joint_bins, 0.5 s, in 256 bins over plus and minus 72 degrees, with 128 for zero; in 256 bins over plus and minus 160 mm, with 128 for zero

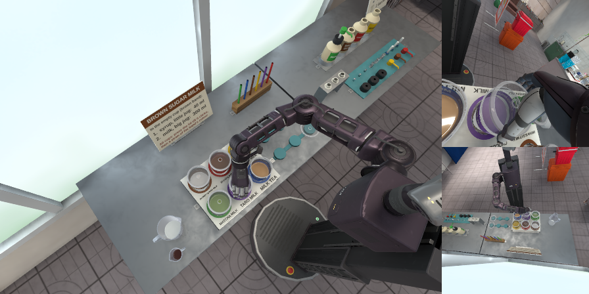R joints 78 14 -94 81 114 -66 -71, 420 87 182, 0 0 -100, -63 78 0, 81, tips 8 -15 101, 20 91 102, 1 92 102, -14 87 100, -24 95 80. Torso joints 742. Base. Camera 362 353 1186, 20 -32 -93, -82 -57 2

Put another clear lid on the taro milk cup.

127 128 128 128 128 128 127 249 128 128 128 128 128 128 128 128 128 128 128 128 128 128 128 128 128 128 128
